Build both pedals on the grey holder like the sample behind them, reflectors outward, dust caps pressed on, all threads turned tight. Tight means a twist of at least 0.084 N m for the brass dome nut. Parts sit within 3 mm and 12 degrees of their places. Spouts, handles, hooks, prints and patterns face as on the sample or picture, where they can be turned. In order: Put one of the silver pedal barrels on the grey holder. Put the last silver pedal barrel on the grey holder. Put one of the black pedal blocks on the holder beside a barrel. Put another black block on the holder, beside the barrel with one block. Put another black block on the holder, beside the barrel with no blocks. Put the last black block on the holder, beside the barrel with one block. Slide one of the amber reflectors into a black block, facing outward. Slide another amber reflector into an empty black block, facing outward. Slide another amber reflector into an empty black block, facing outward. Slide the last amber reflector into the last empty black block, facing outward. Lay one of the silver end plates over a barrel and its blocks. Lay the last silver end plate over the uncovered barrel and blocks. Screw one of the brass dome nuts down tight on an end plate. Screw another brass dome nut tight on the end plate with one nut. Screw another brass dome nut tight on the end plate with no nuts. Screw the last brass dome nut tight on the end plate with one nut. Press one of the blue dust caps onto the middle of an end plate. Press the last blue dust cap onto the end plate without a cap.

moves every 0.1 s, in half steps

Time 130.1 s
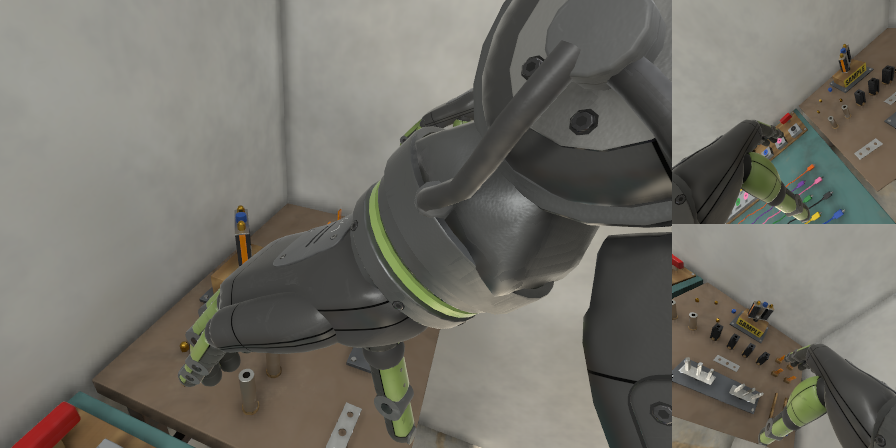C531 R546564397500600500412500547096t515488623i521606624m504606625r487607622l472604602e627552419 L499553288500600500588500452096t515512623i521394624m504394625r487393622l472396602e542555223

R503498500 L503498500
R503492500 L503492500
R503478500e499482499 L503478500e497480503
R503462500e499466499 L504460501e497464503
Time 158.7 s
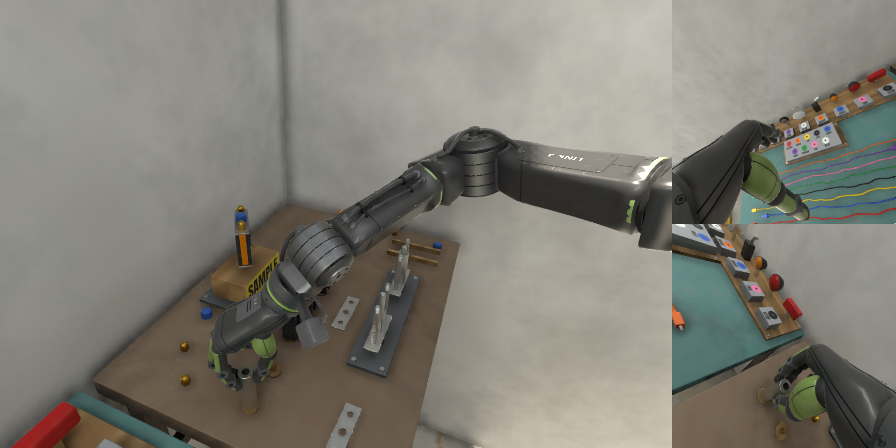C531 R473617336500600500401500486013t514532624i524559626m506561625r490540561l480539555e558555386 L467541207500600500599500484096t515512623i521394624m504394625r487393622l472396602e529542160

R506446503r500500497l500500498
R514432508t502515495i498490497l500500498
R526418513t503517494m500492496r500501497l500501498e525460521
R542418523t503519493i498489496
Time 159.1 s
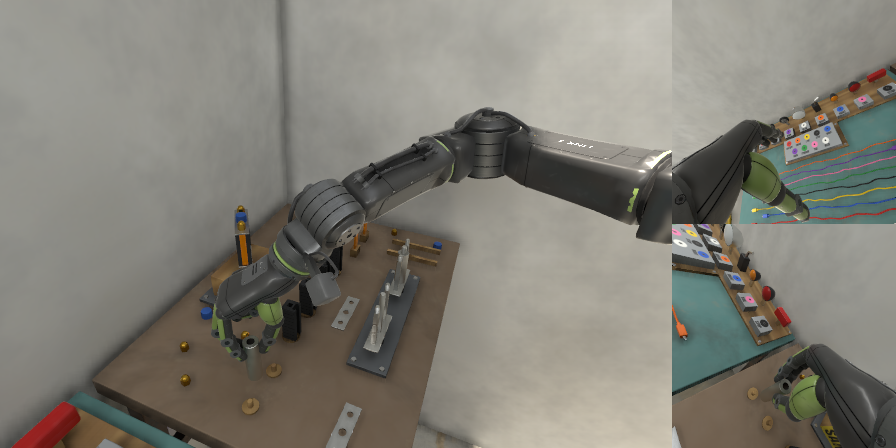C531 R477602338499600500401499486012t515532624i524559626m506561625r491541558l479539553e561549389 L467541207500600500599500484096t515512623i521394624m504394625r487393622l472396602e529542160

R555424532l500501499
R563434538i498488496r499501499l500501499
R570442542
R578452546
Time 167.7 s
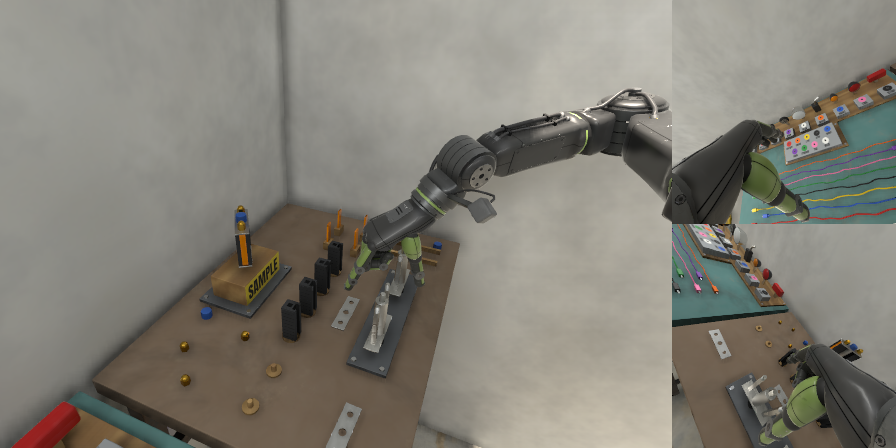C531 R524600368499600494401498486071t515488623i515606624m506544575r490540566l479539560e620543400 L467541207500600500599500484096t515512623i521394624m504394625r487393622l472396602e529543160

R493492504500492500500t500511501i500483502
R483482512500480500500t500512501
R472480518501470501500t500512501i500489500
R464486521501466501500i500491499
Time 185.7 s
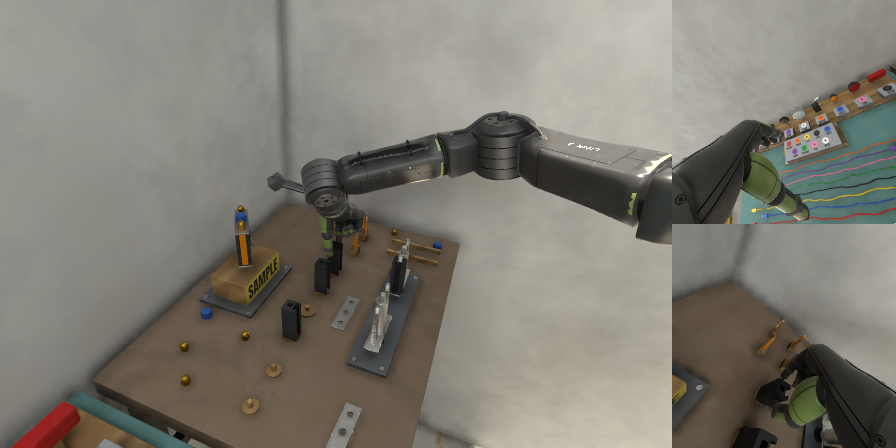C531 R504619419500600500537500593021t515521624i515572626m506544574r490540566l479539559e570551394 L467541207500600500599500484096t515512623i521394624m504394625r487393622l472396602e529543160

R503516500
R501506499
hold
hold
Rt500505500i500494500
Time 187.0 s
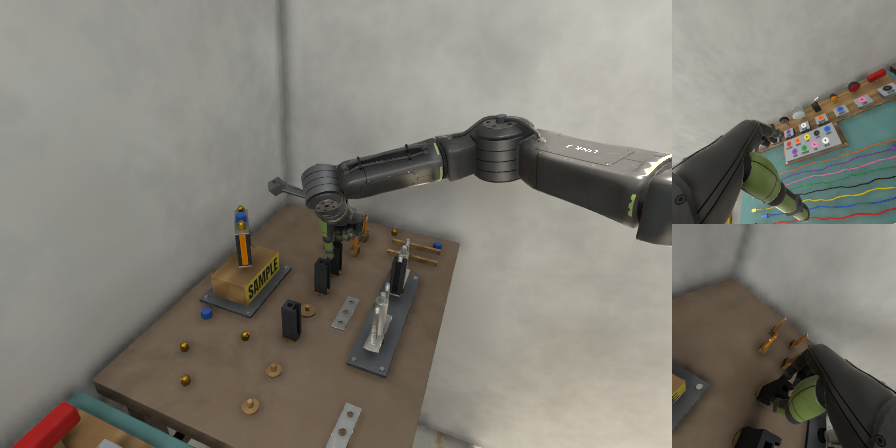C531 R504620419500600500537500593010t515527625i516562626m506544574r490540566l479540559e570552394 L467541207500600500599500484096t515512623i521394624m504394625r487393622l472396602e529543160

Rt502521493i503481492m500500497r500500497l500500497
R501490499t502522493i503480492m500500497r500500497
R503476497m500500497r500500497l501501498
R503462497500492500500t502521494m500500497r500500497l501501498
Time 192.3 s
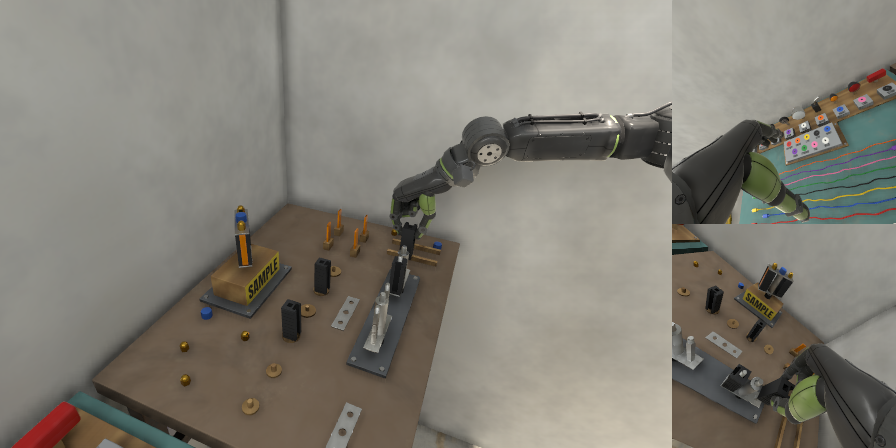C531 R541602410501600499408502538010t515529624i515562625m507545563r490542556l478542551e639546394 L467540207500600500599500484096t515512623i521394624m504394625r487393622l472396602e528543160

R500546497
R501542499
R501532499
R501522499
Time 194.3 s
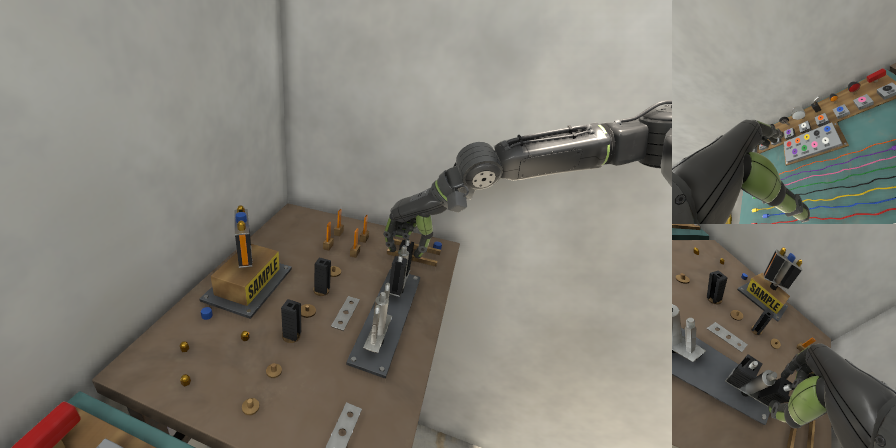C531 R540613410501600499408501538022t515521625i515572626m506543574r490540563l478539557e636545395 L467541207500600500599500484096t515512623i521394624m504394625r487393622l472396602e528543160

R501488499r500500502l501500502
R501468499r500500502
R501454499500506500500
R499448499501518501500l500500501
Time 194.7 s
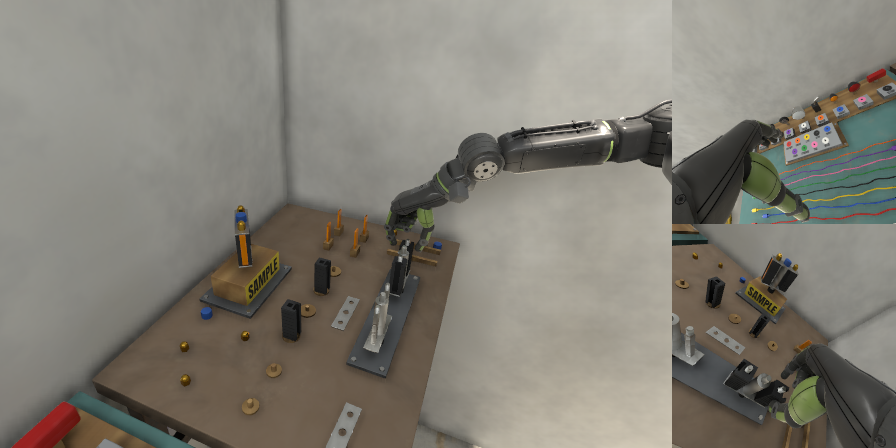C531 R540608410501600499408501540022t515521625i515572626m506543574r490540566l479539559e637545394 L467541207500600500599500484096t515512623i521394624m504394625r487393622l472396602e528543160

R491450497501528501500
R482458496500536500500e476506511
R473466494500538500500e462504517
R464474494500538500500e450498521
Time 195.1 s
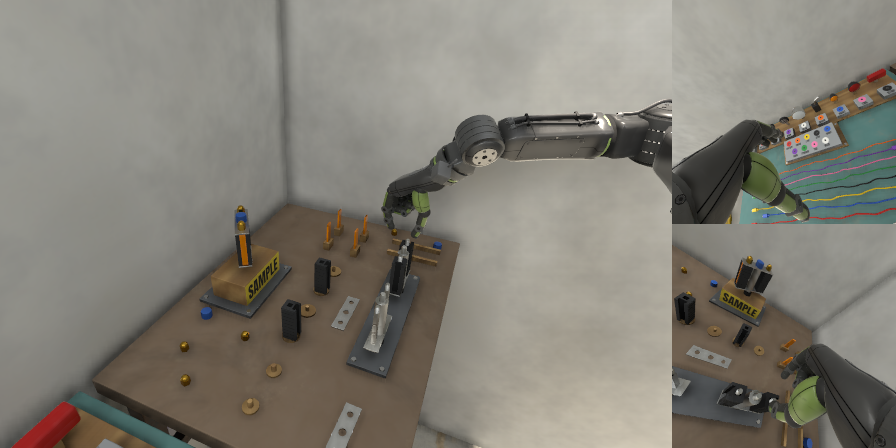C531 R537599409500600499421501561022t515521625i515572626m506543574r490540566l479539559e633546396 L467540207500600500599500484096t515512623i521394624m504394625r487393622l472396602e528543160

R460482493500538500500e438496521
R460490493501538499500
R460494493501538499500
R459498491500538500500
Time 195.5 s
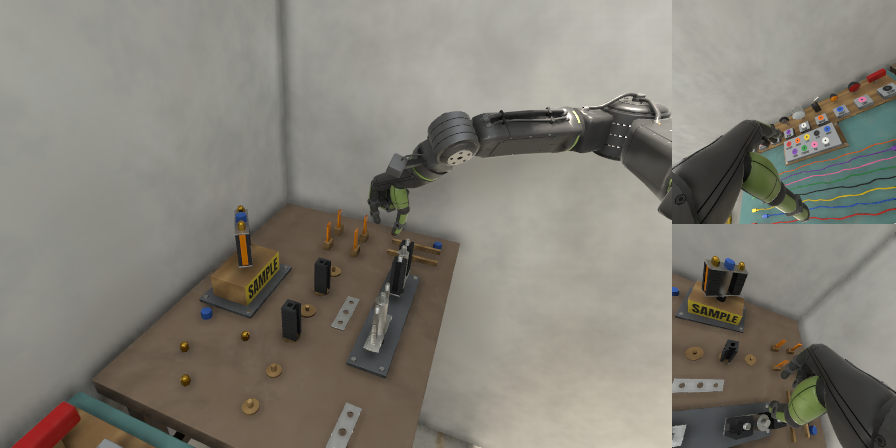C531 R528597408501600499441501581022t515521625i515572626m506543574r490540566l479539559e619545400 L467541207500600500599500484096t515512623i521394624m504394625r487393622l472396602e528543160

R459500491501538501500
R460502493501540501500
R460504493500540500500
R460506493500538500500
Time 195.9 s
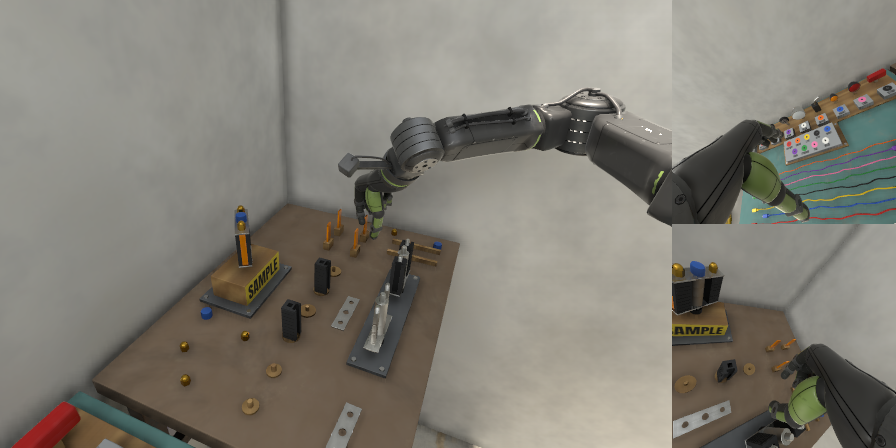C531 R519597406500600499467501594022t515521625i515572626m506543574r490540566l479539559e602544402 L467541207500600500599500484096t515512623i521394624m504394625r487393622l472396602e529543160

R460508493500538500500
R460510493501538501500
R462512494503538500500e420498488
R463514493501538499500e422498484
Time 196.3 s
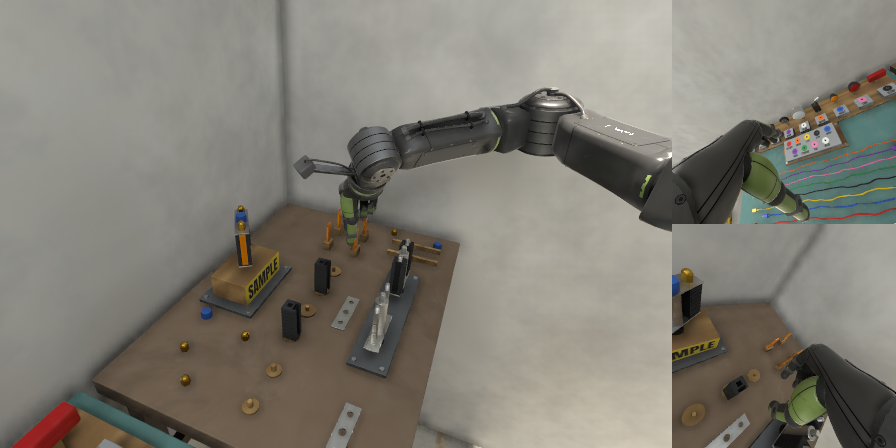C531 R511600405500600500491500600022t515521625i515572626m506543574r490540566l479539559e586543400 L467541207500600500599500484096t515512623i521394624m504394625r487393622l472396602e529543160

R463516493500538500500e424502481
R466518492501538501500e429506476
R467520494501538501500
R470526494500538500500
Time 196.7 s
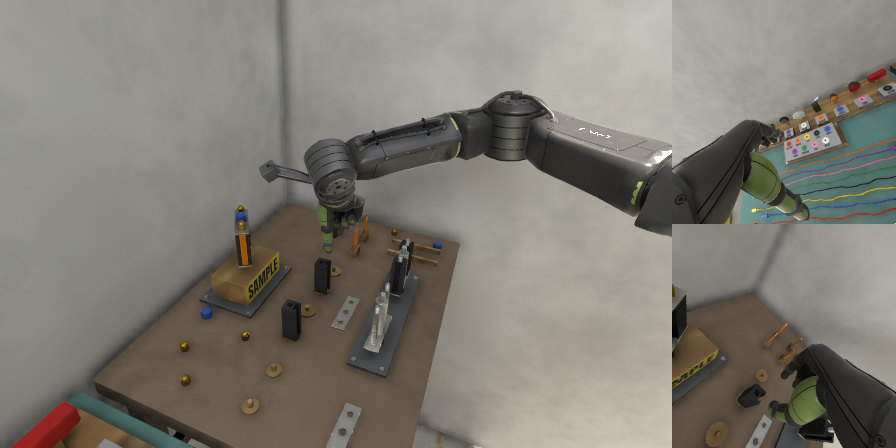C531 R502604404500600500524500597022t515521625i515572626m506543574r490540566l479539559e571544395 L467541207500600500599500484096t515512623i521394624m504394625r487393622l472396602e529543160

R479530496500530500500
R489532497
R497526500
hold
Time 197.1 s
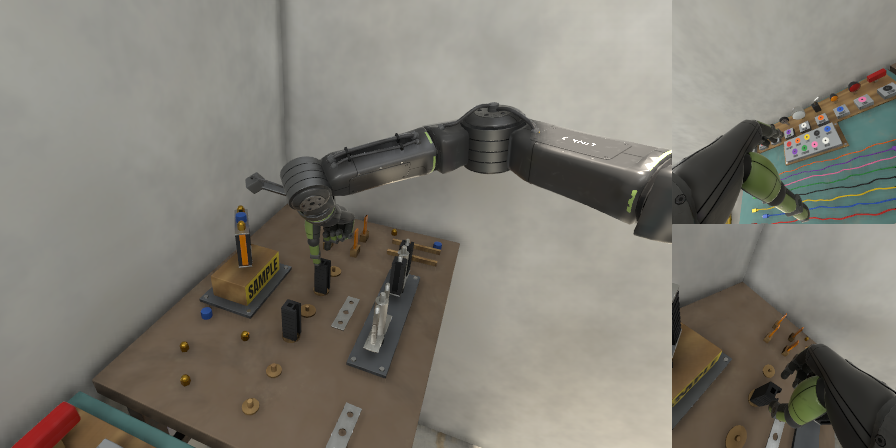C531 R498611403500600500536500593022t515521625i515572626m506543574r490540566l479539559e564548391 L467541207500600500599500484096t515512623i521394624m504394625r487393622l472396602e529543160

hold
hold
R501498499
hold
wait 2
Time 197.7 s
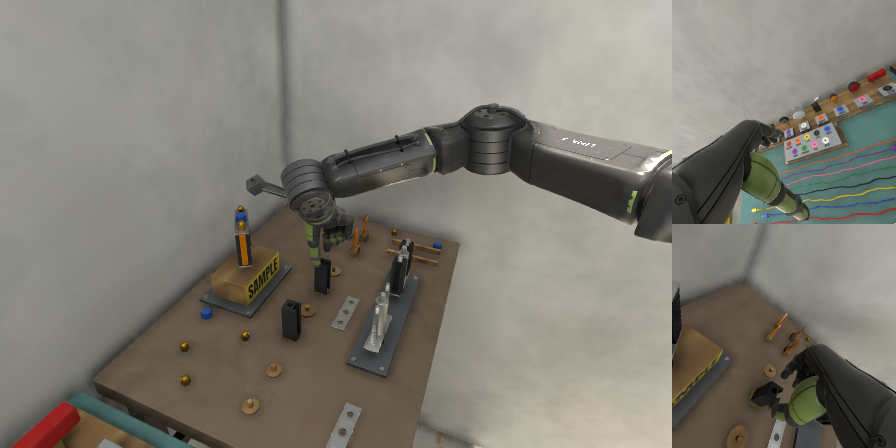C531 R498612403500600500536500593022t515521625i515572626m506543574r490540566l479539559e564548391 L467541207500600500599500484096t515512623i521394624m504394625r487393622l472396602e529543160

R503508500500502500500
R503520500
R500528500
R500530500
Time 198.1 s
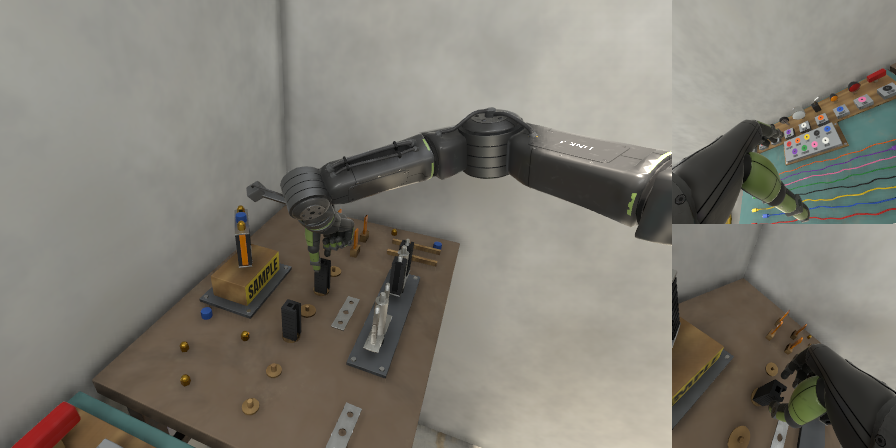C531 R498616403500600500537500593022t515521625i515572626m506543574r490540566l479539559e563550391 L467541207500600500599500484096t515512623i521394624m504394625r487393622l472396602e529543160

R501526499501500501500
R504518498
hold
R501500499
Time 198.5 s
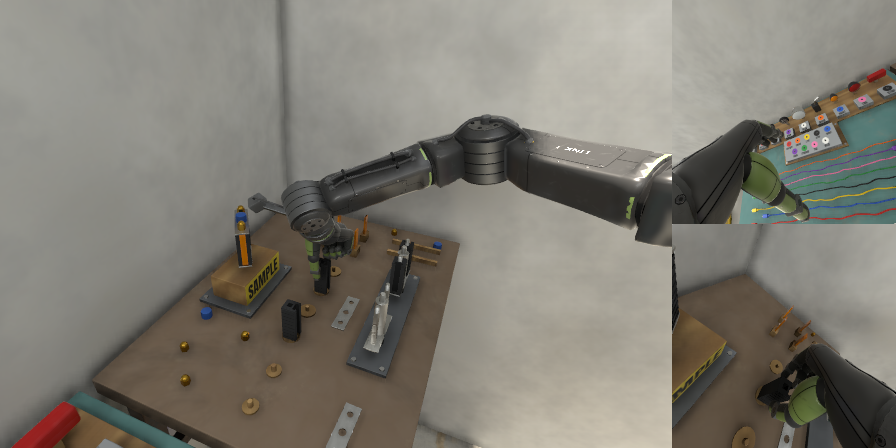C531 R498620403500600501537500593022t515521625i515572626m506543574r490540566l479539559e563552390 L467541207500600500599500484096t515512623i521394624m504394625r487393622l472396602e529543160

hold
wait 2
Rt500506500i500494500
hold
Rt500506500i500494500
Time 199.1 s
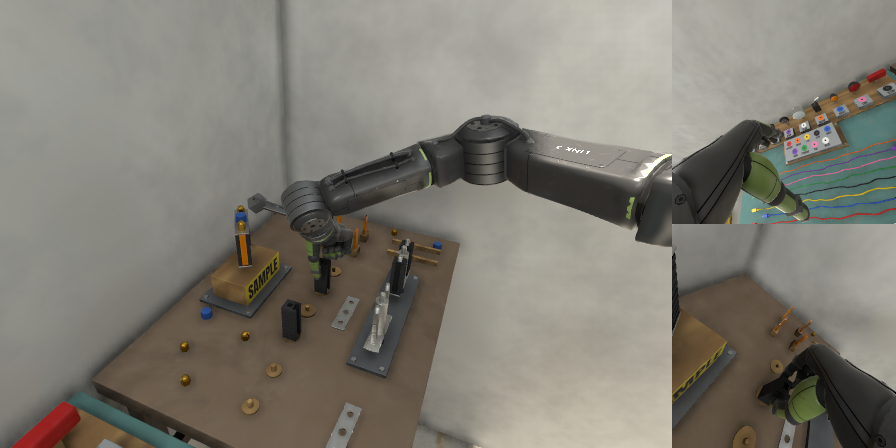C531 R498620403500600501537500593014t515526625i515568626m506543574r490540566l479539559e563552390 L467541207500600500599500484096t515512623i521394624m504394625r487393622l472396602e529543160

Rt500505500i500494500
Rt500505500i500494500
Rt500502500
Rt500507498i501492498l500500499
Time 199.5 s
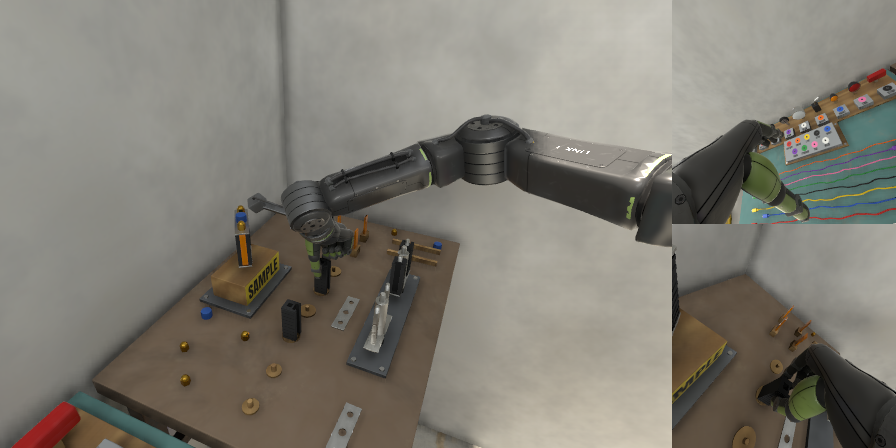C531 R498620403500600501537500593010t515528625i515564626m506543574r490540566l479539559e563552390 L467541207500600500599500484096t515512623i521394624m504394625r487393622l472396602e529543160

Rt501515495i502485495m500500497r500500497l501500497
Rt502521493i504480492
Rm500500497r500500497l501501497
R503490500t502522493i503480493m500500497r500500497l501500498
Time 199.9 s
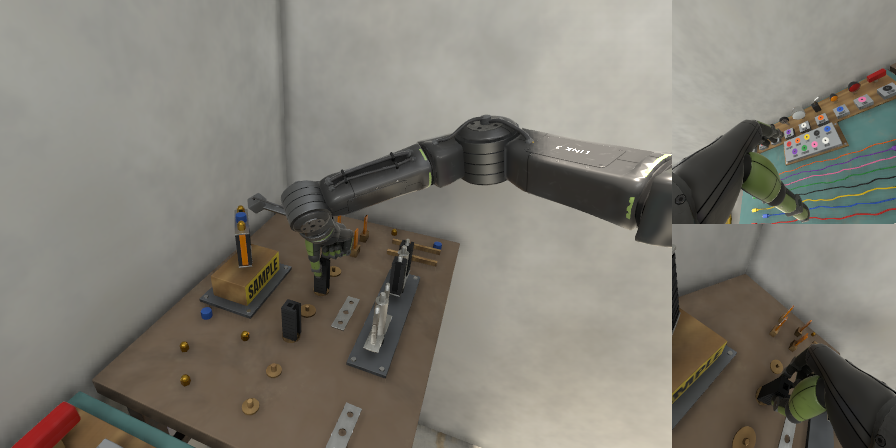C531 R498620403500600501537500593008t515529624i517562625m506543571r490540562l479540556e563552390 L467541207500600500599500484096t515512623i521394624m504394625r487393622l472396602e529543160

R503476500m500500497r500500497l500500498
R501462499500492500500m500500497r500500497l500500498e506480506
R503454497500478500500e519474512
R507450496500466500500i504479492m500500497r500501497l500501498e530476518
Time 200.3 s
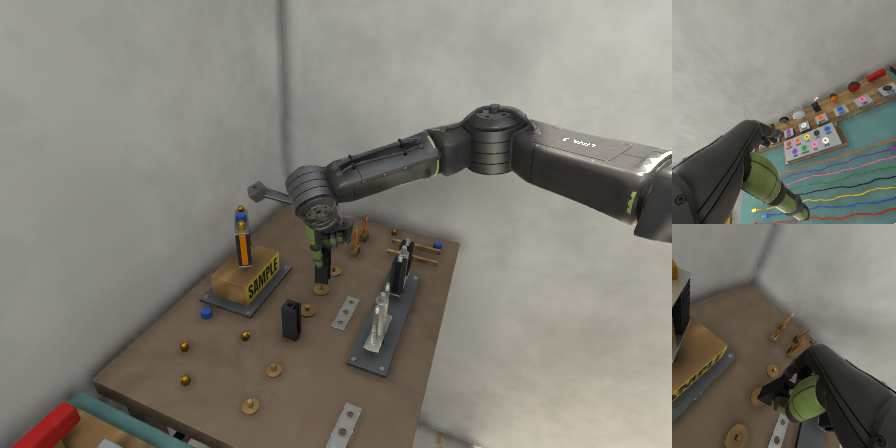C531 R498612403500600501527500596008t515530624i515563626m506544567r490540559l479540554e565548392 L467541207500600500599500484096t515512623i521394624m504394625r487393622l472396602e529543160

R508450494500462500500e534478519
R511452491500462500500m500500497l500501498
R515454487500462500500
R515454484500462500500t503521493m500501498r500501499l500501499
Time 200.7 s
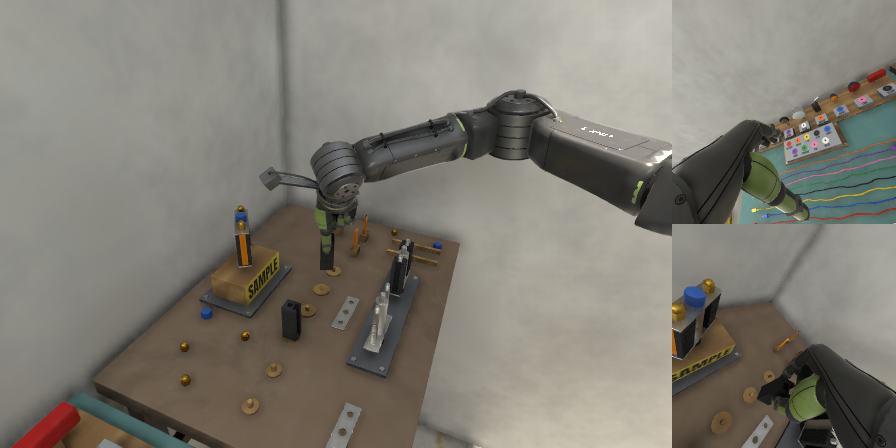C531 R501603401500600501498499600008t515530624i517563626m506544564r490540557l478541552e574544396 L467540207500600500599500484096t515512623i521394624m504394625r487393622l472396602e529543160

R518458481500462500500
R521460478500462500500
R525464477499462499500r499501499
R528466474499462499500
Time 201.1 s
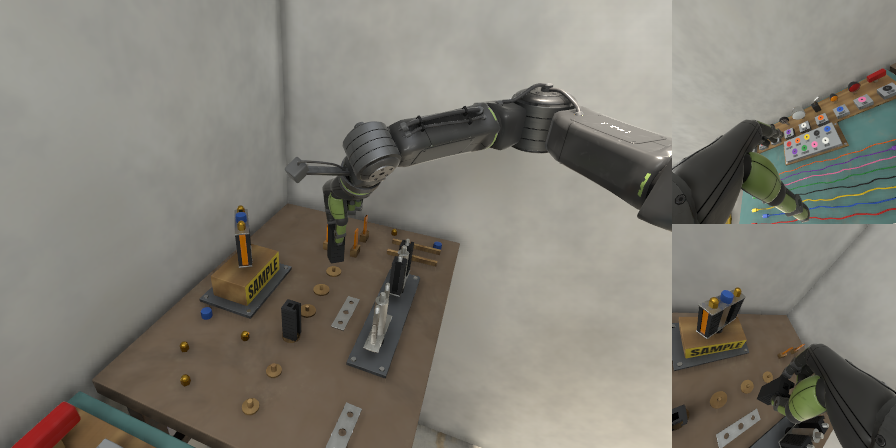C531 R504596397500600501473499596009t515530624i517563626m506545563r490541556l478541551e584542400 L467541207500600500599500484096t515512623i521394624m504394625r487393622l472396602e529543160

R529468472499462501500
R528470471499462501500
R530474471500462500500
R532476469500462500500
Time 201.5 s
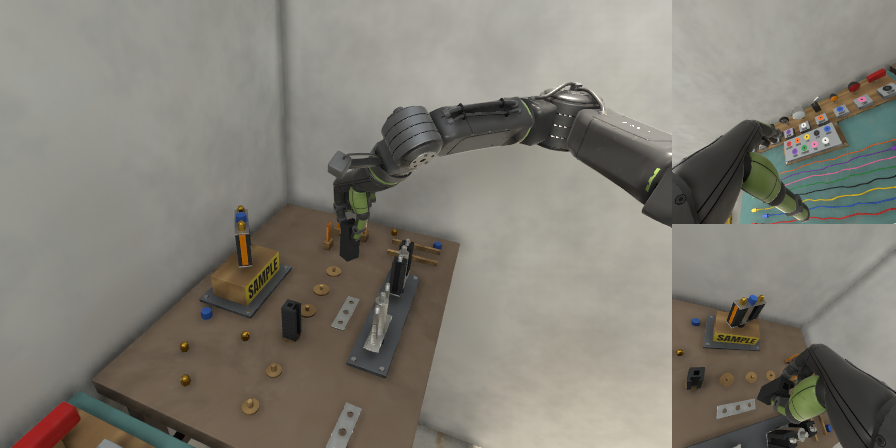C531 R511589390499600501444499583009t515530624i517563626m506545563r490542556l478542551e595542401 L467541207500600500599500484096t515512623i521394624m504394625r487393622l472396602e529543160

R533480468500462500500
R532482467500462500500
R534484467500462500500
R534488467499462499500
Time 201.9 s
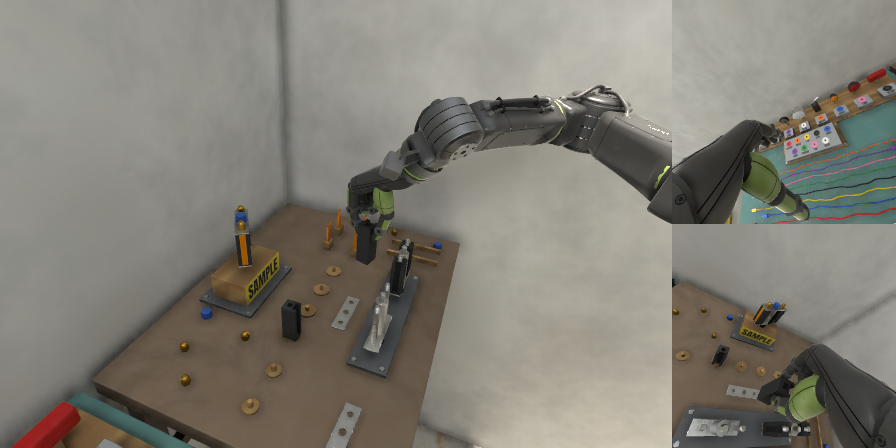C531 R518586384499600501423499564009t515530624i517563626m506545563r490542556l478542551e606543402 L467541207500600500599500484096t515512623i521394624m504394625r487393622l472396602e529543160

R534490467497462500500t504521493r500501500
R534496467499462501500
R536502465500464500500
R529510470500472500500
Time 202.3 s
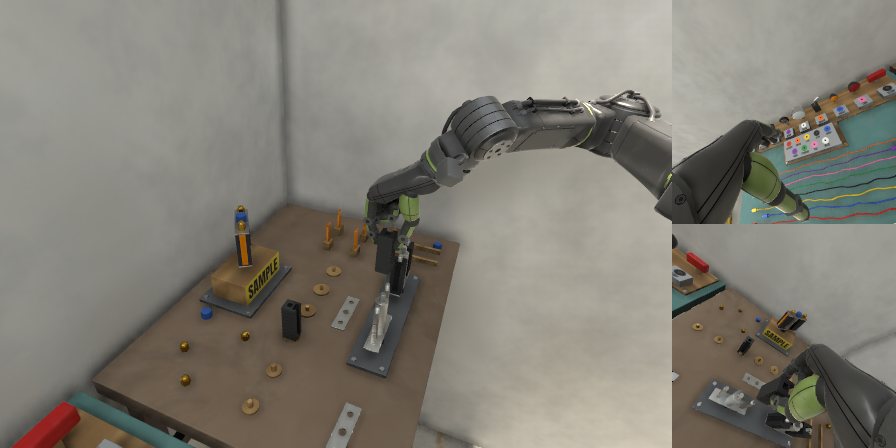C531 R526586377499600500409499540009t517530624i517563626m506545563r490543556l478542551e617544401 L467541207500600500599500484096t515512623i521394624m504394625r487393622l472396602e529543160

R518518481500486500500
R510518490
hold
R503500500
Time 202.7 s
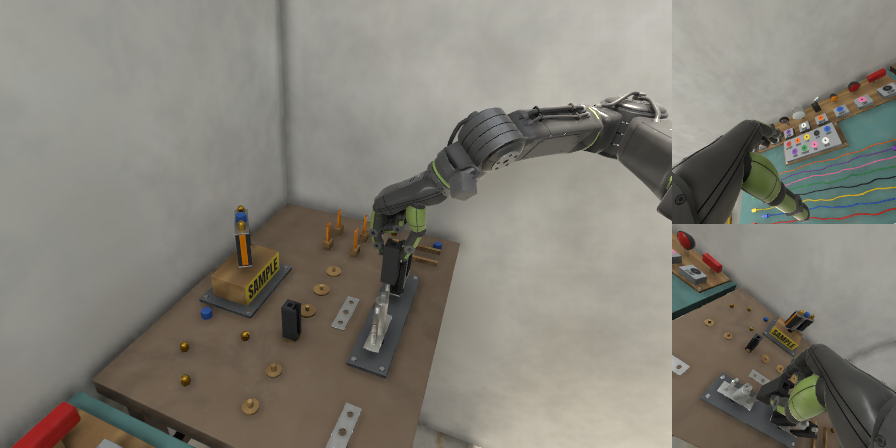C531 R527589375499600500407499537009t517530624i517563626m506545563r490543556l478542551e620544400 L467541207500600500599500484096t515512623i521394624m504394625r487393622l472396602e528543160

hold
hold
R501498499
hold
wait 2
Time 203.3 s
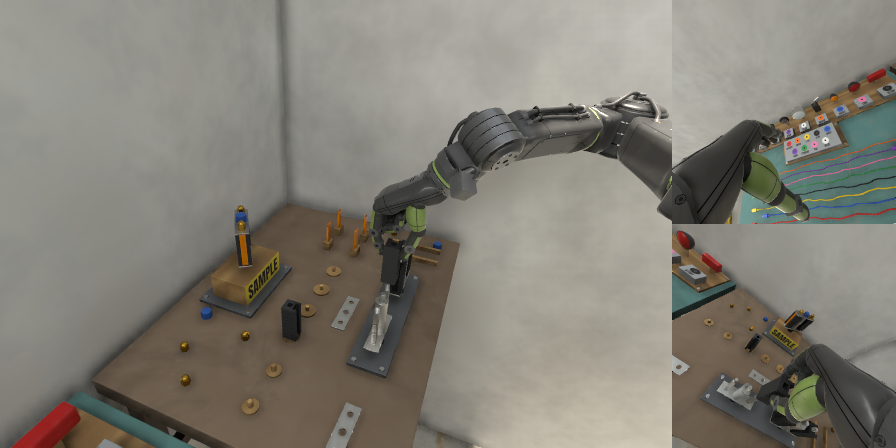C531 R527589375499600500407499537009t517530624i517563626m506545563r490543556l478542551e620544400 L467541207500600500599500484096t515512623i521394624m504394625r487393622l472396602e528543160

hold
R503502500501502501500
R501506501504504501500
R503510500
R501510499
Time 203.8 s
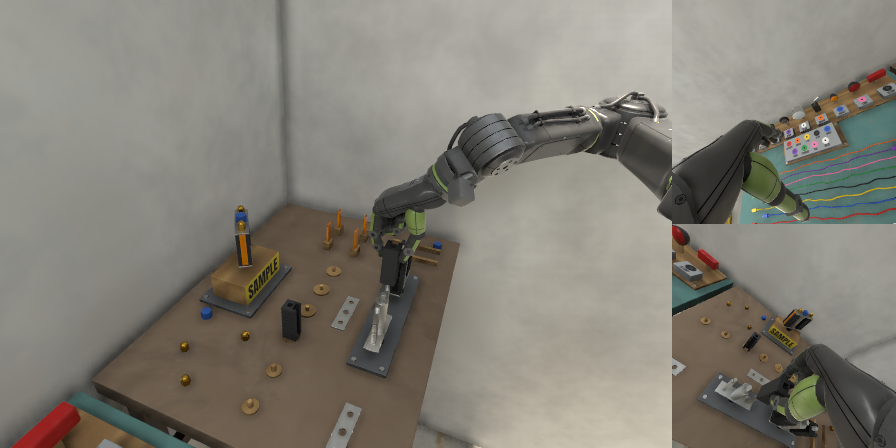C531 R527591375499600502408498539009t517530624i517563626m506545563r490543556l478542551e619544400 L467541207500600500599500484096t515512623i521394624m504394625r487393622l472396602e529543160

R501508499
R501508499
R503510500
R503510500
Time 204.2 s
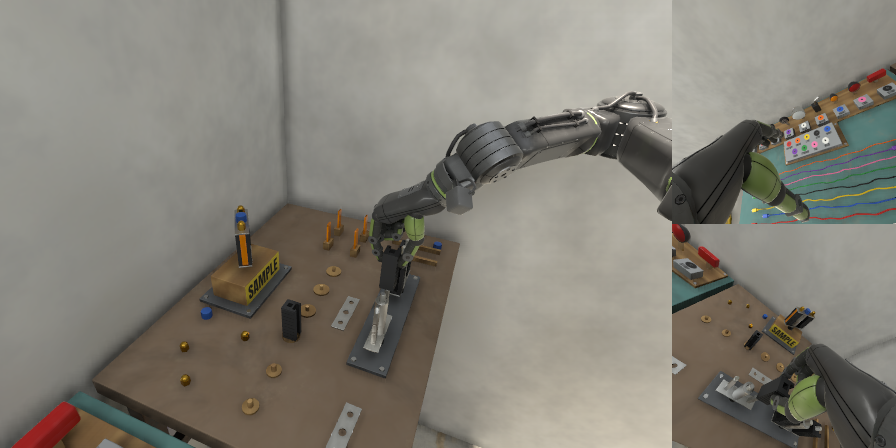C531 R527593375499600502408498539009t517530624i517563626m506545563r490543556l478542551e619544400 L467541207500600500599500484096t515512623i521394624m504394625r487393622l472396602e529543160

R501510499
R501508499
R501508499
R503508500
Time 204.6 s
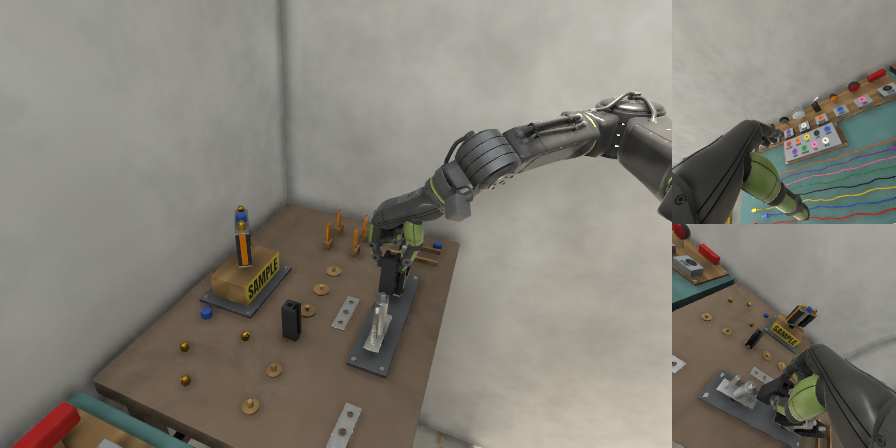C531 R527596375499600502408498539009t517530624i517563626m506545563r490543556l478542551e619544400 L467541207500600500599500484096t515512623i521394624m504394625r487393622l472396602e529543160

R501506499
R501502499
hold
hold
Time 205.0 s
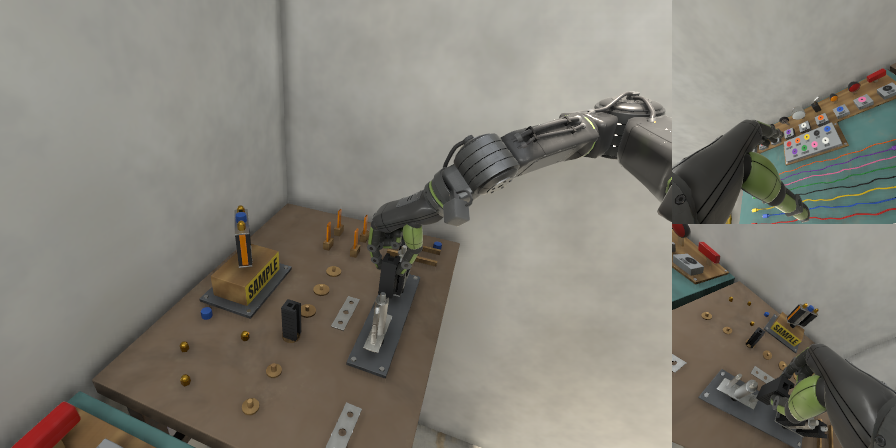C531 R527597375499600502408498539009t517530624i517563626m506545563r490543556l478542551e619544400 L467541207500600500599500484096t515512623i521394624m504394625r487393622l472396602e529543160

R503510500
R503524500
R503538500
R501546499
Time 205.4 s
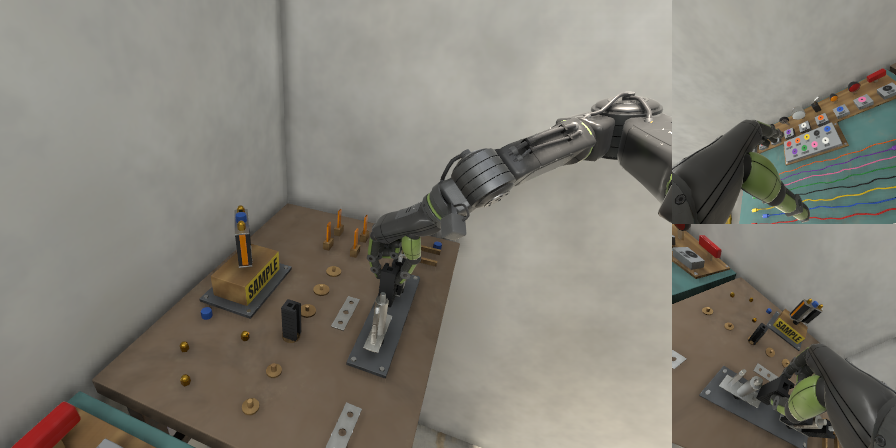C531 R527603375499600502408498539009t517530624i517563626m506545563r490543556l478542551e619544400 L467541207500600500599500484096t515512623i521394624m504394625r487393622l472396602e529543160

R501546499
R503542500
R503532500
R501522499
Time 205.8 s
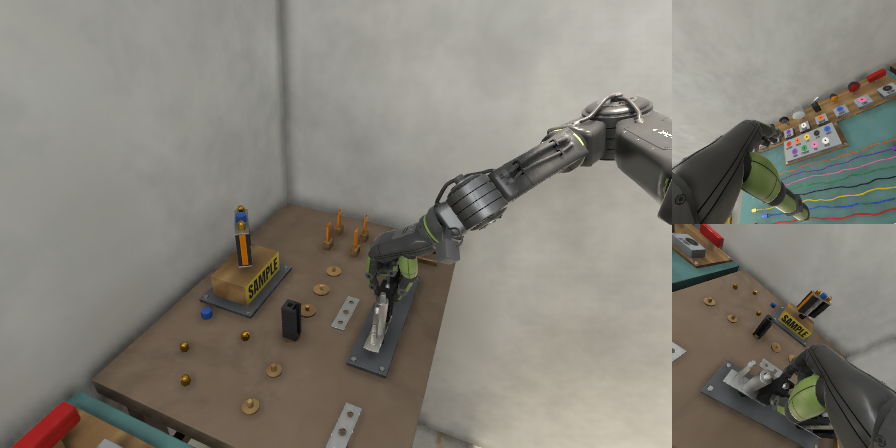C531 R527612375499600502408498539009t517530624i517563626m506545563r490543556l478542551e617545401 L467541207500600500599500484096t515512623i521394624m504394625r487393622l472396602e528543160

hold
R501500499500502500500
hold
R501498499
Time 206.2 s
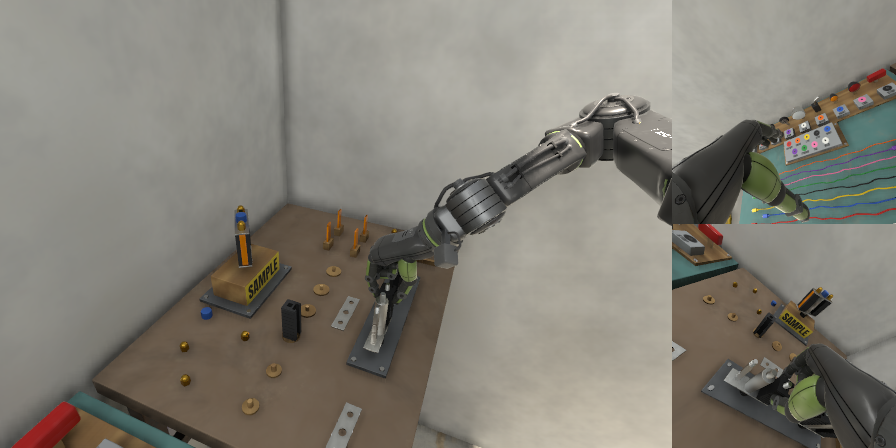C531 R527613375499600502408498540009t517530624i517563626m506545563r490543556l478542551e616545401 L467541207500600500599500484096t515512623i521394624m504394625r487393622l472396602e529543160

Rt502516495i501484495
Rt501505499i500495499
Rt500499500i500501500
Rt500497500i501503500
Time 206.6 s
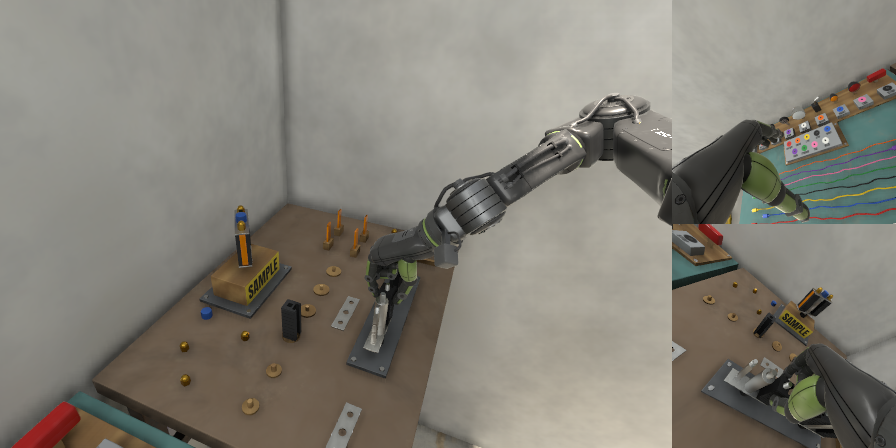C531 R527613375499600502408498540011t517528625i516565626m506545563r490543556l478542551e616545401 L467541207500600500599500484096t515512623i521394624m504394625r487393622l472396602e529543160

Rt500495500i501505500
Rt499491499i500509499m500499505r500499502l500499501
Rt499494500i499506500m500500506r500498506l501498505
Rt499498500i499503500m500500506r500500505l500499504
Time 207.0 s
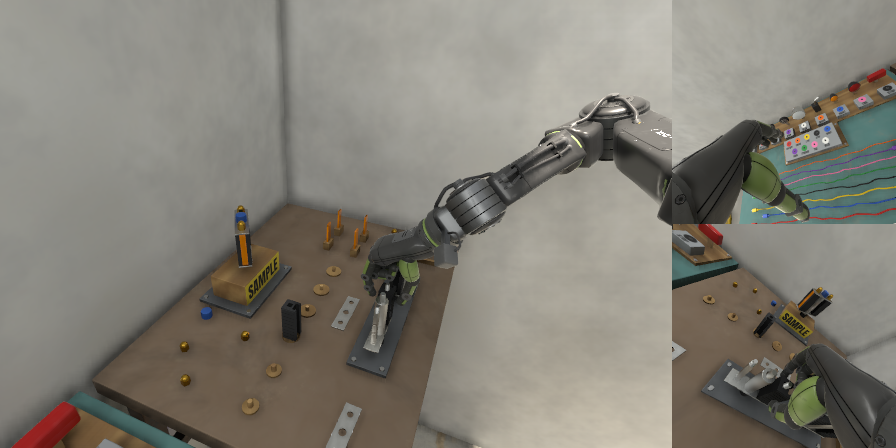C531 R527613375499600502408498540023t516520624i516573626m506544568r490541560l478540554e616545401 L467541207500600500599500484096t515512623i521394624m504394625r487393622l472396602e529543160

Ri499500500m500500506r500499503l500499503
Rt499501500m500499505r500500502l500500502
Rr500500502
Rr500500502l501500502
R501494499r500500502
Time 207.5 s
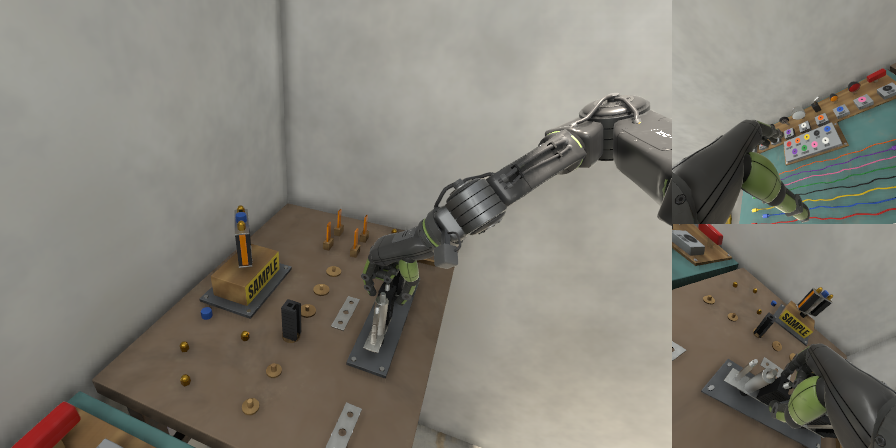C531 R527613375499600502408498540021t515521624i515572626m506543574r490541563l478540557e616545401 L467541207500600500599500484096t515512623i521394624m504394625r487393622l472396602e529543160

R501480499r500500502l500500502
R501464499500498500500r500500502
R501454499500490500500l500500501e518502495
R499450499500478500500r500499501e522504494
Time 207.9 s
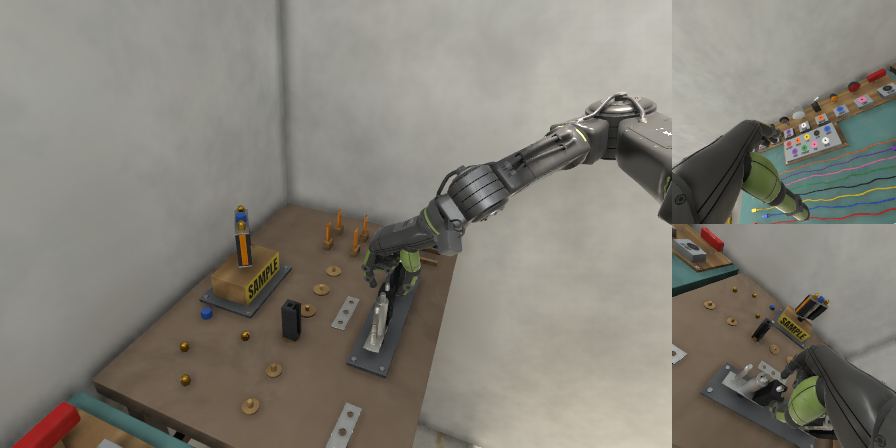C531 R527607375499600502407499537021t515521624i515572626m506543574r490541566l478540559e618545400 L467541207500600500599500484096t515512623i521394624m504394625r487393622l472396602e528543160

R490456499500470500500e515502495
R482462499500466500500e503500497
R474472498500464500500
R470478497500462500500
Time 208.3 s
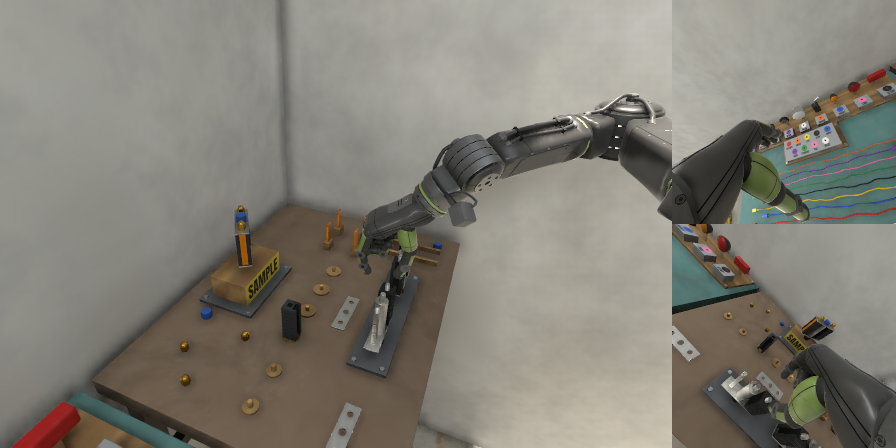C531 R524599375499600502401499517021t515521624i515572626m506543574r490540566l478539559e619545400 L467540207500600500599500484096t515512623i521394624m504394625r487393622l472396602e528543160

R466484495500462500500
R463488495500464500500
R465492497500464500500
R465496497500462500500
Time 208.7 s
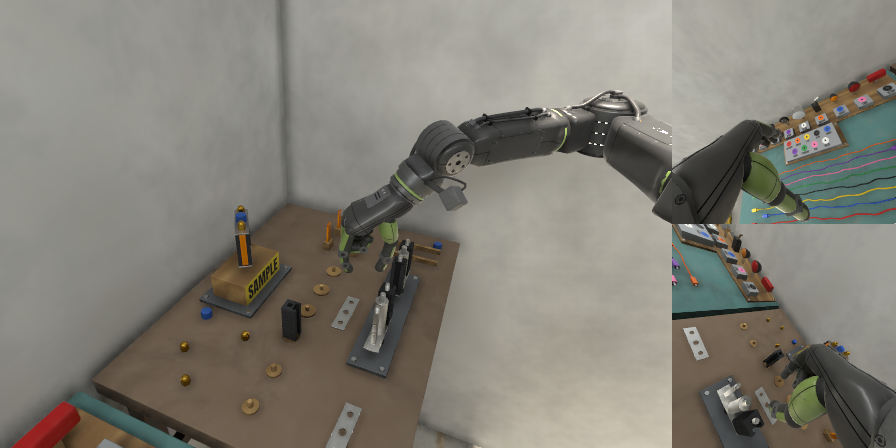C531 R515597374499600501401499486021t515521624i515572626m506543574r490540566l478539559e612544401 L467541207500600500599500484096t515512623i521394624m504394625r487393622l472396602e528543160

R463500495500462500500
R463502495500464500500
R463504495500464500500
R465506497500464500500
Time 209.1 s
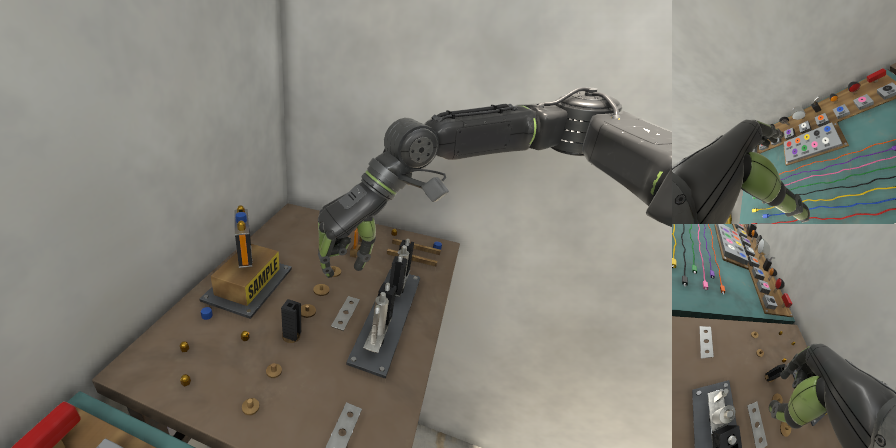C531 R507597373500600500409500459021t515521624i515572626m506543574r490540566l478539559e602544402 L467541207500600500599500484096t515512623i521394624m504394625r487393622l472396602e529543160

R465506497500462500500
R465508497501462501500e442494495 Le499500499
R465510497501464501500e440496493
R465510497500464500500e437502490
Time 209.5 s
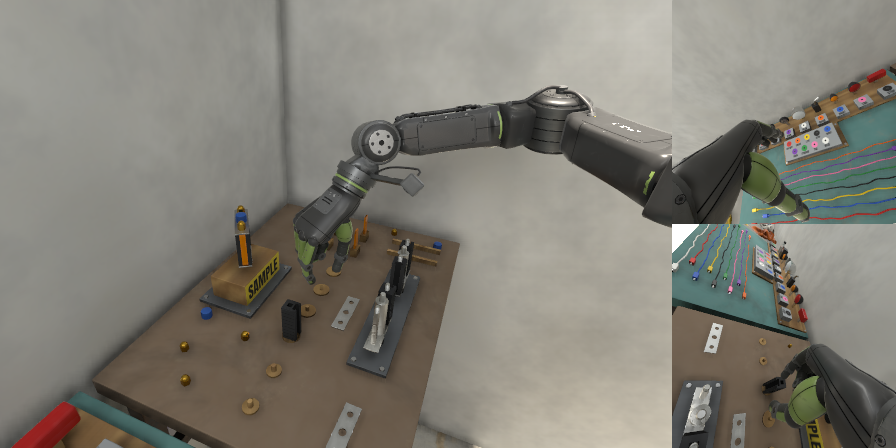C531 R499599373499600500423500436021t515521624i515572626m506543574r490540566l478539559e590543401 L467540207500600500599500484096t515512623i521394624m504394625r487393622l472396602e529543160

R466514495500462500500e435508488
R467514497500462500500e436508483
R469516498500464500500e436508481
R470518497500464500500
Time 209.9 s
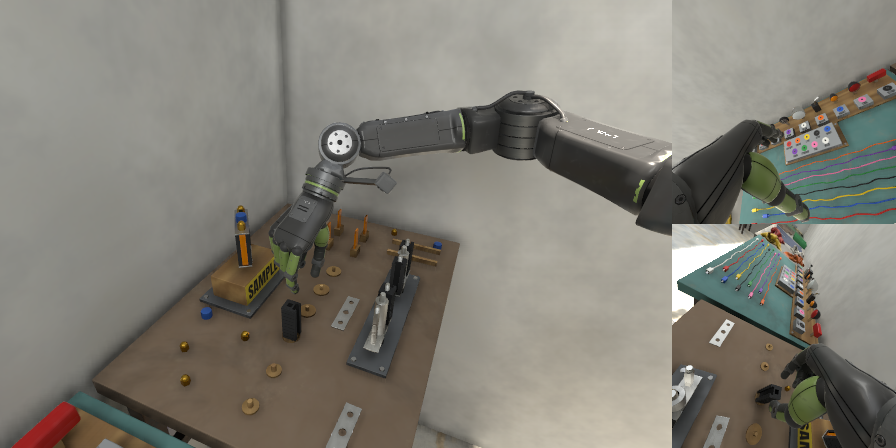C531 R491603372500600500444500417021t515521624i515572626m506543574r490540566l478539559e576545397 L467541207500600500599500484096t515512623i521394624m504394625r487393622l472396602e528543160

R473522496501464501500
R476526496501466501500
R484530496500478500500
R494530497
